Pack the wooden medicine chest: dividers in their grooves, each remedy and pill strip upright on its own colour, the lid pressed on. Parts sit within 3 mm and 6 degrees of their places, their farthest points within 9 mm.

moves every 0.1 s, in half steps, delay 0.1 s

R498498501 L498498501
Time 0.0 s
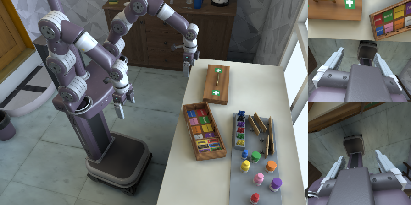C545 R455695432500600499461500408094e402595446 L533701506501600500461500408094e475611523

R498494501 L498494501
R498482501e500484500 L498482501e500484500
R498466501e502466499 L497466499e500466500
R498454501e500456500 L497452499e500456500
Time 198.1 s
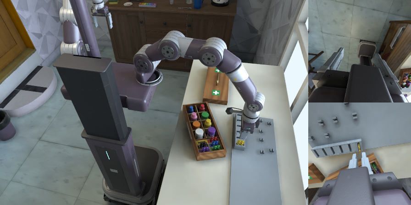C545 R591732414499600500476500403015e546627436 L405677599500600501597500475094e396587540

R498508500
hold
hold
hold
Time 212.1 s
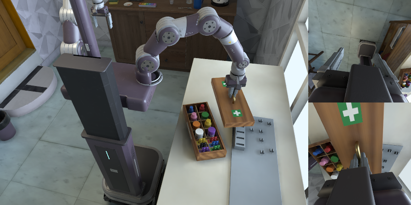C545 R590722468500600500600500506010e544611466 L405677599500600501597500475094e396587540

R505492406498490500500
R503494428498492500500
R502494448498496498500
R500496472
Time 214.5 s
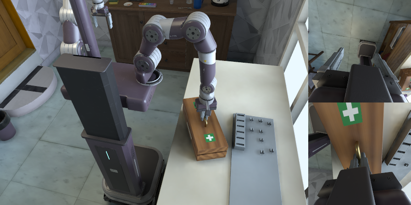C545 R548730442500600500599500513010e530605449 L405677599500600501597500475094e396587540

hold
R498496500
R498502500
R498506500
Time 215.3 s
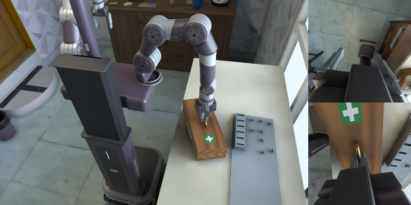C545 R548732442500600500599500513010e532608448 L405677599500600501597500475094e396587540

R498508500
R496510500
R496514498
R496520498
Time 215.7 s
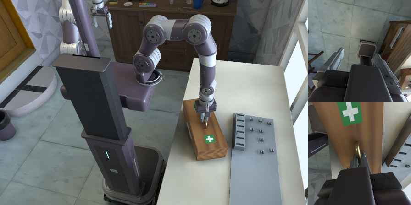C545 R549733443501600500599499513010e533608448 L404678600500600501597500475094e396587540

R496522498
R496524500
R496528500
R496528500
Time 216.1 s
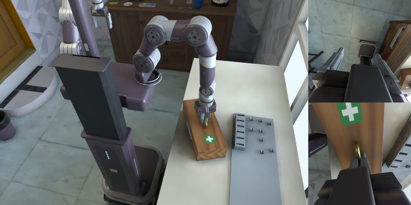C545 R549734442502600499599499513011e533610448 L404678600500600501597500475094e396587540

R502498498500500500500
hold
L502496498
hold
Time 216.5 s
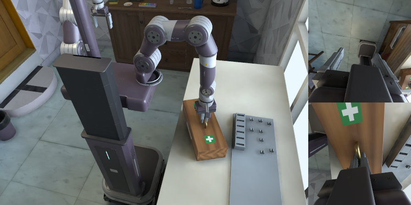C545 R549734442501600499599499513011e533609448 L405677599500600501597500475094e396587540

hold
R502496498
R502494498
hold
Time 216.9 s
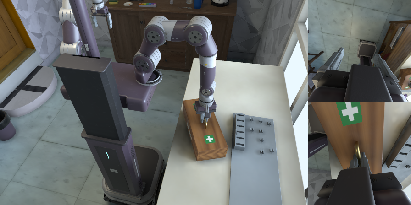C545 R549734442501600499599499513011e533609448 L404677599500600501597500475094e396587540

hold
R498496500500500500500
hold
hold
hold
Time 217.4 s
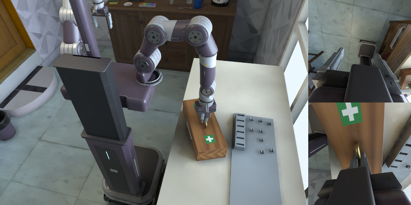C545 R549734442501600499599499513010e533609449 L405677599500600501597500475094e396587540

R498498500500500500523
hold
hold
hold
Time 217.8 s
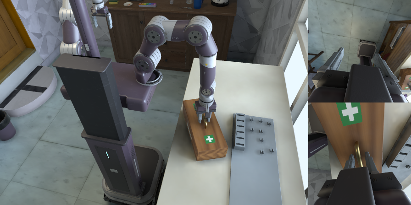C545 R549734443501600499599499513033e533609449 L404677599500600501597500475094e396587540

R498498498
R500484498
R502464498
R500450500
R498444500
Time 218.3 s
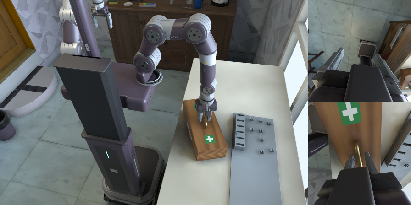C545 R549729442501600499599499513033e529604450 L405677599500600501597500475094e396587540

R498432500
R500418498502500500500
R500414498
R498422500
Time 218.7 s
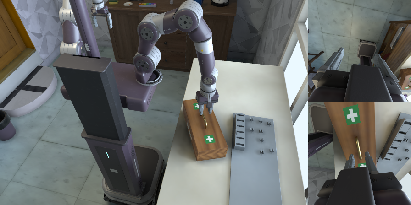C545 R549713442502600499599498513033e519591454 L405677599500600501597500475094e396587540

R498438500
R498456500
R500478498
hold
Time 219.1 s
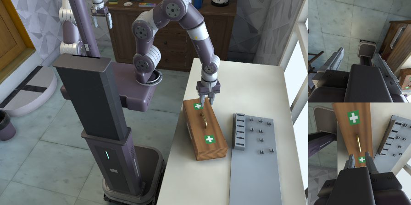C545 R549701443502600499599499513033e512586456 L404678599500600501597500475094e396587540

R500502498
hold
hold
hold
